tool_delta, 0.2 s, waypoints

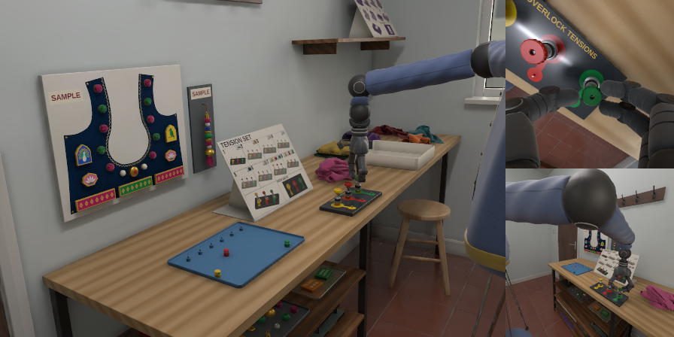R 391 515 1667, 0 100 -1, 0 1 100, 27, tips 0 -25 158, 15 23 160, -15 24 160. Camera 581, -1 26 96, 100 4 0

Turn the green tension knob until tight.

R499501500500500463499t500500500i500500500m500500500
